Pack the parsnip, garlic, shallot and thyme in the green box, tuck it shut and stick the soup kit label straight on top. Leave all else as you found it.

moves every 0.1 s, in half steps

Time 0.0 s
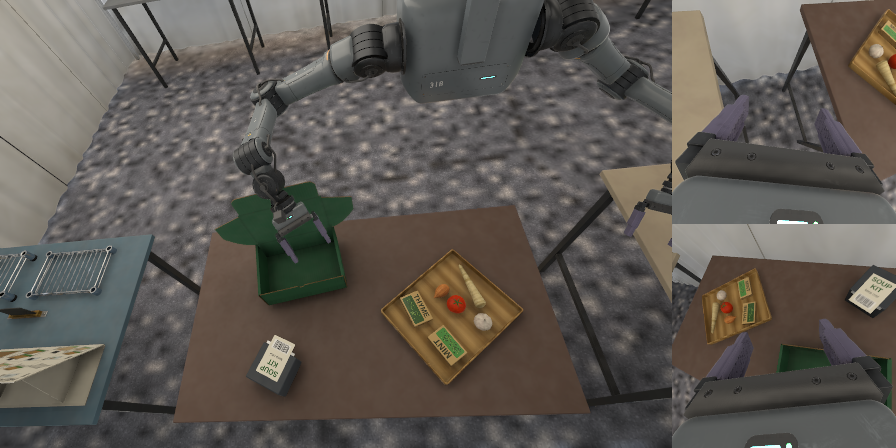C557 R456700356540571442412513455094e428659469 L687729359470575441409496541094e693683471

hold
R500496500 L500496500
R500488500e500488500 L500488500e500488500
R500476500e500474500 L500476500e500474500
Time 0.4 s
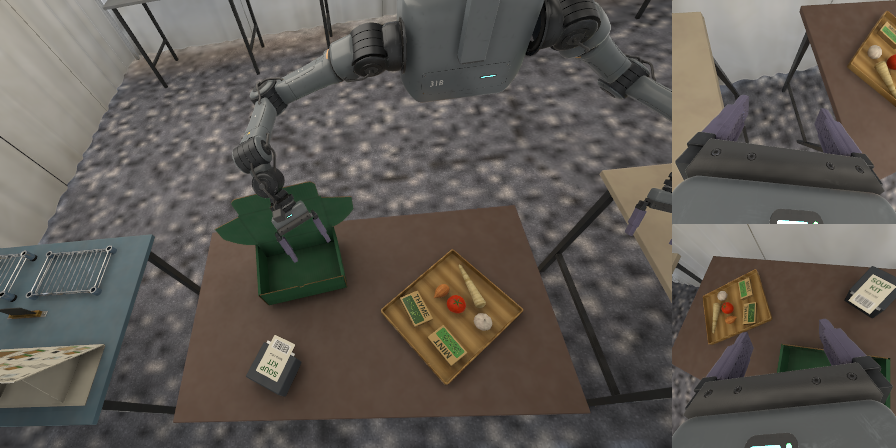C557 R456698356540571442412513455094e428658469 L687727359470575441409496541094e693682471

R500466500e500464500 L500466500e500464500
R500458500e500460500 L500458500e500460500
R500448500e500456498 L500448500e502454500
R500448500e500454498 L500448500e502454500
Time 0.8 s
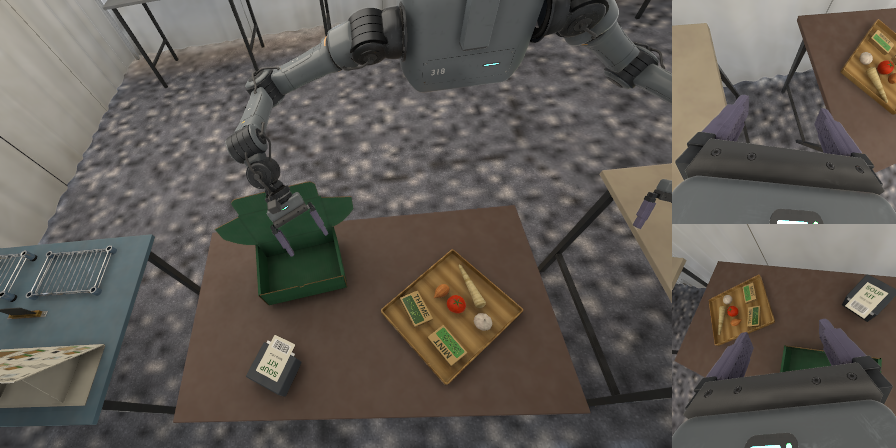C557 R456688355540571442412513455094e428649469 L687717359470575441409496541094e693673471

R500452500e498454500 L500452500e502456500
R500462500e500460500 L500462500e500460500
R500462500e500460500 L500462500e500460500
R500460500e500460500 L500460500e500460500
